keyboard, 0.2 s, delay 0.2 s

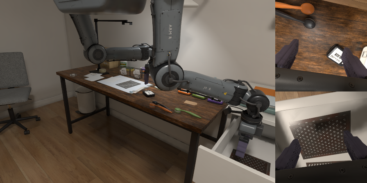R 435 467 582, 0 100 0, 63 0 78, 94. L 103 368 1067, 0 100 0, -75 0 66, 94. Base. Camera 491, 1 37 93, 100 -1 0

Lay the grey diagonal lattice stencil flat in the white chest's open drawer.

R> a5 r41 s5
